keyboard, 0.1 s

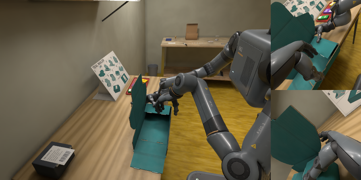R 22 550 780, -30 5 -95, -95 9 30, 96, tips 18 -22 117, 30 118 116, 6 119 118, -19 119 114. L 152 498 653, 13 99 -3, 75 -12 -65, 64, tips 17 -6 124, 27 -87 125, 6 -87 124, -16 -87 121. Base. Camera 1506, -2 49 87, 100 4 0

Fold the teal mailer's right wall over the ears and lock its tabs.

L> d2 w7 i1 e4 j1 x13 index 0 2 0 middle 0 2 0
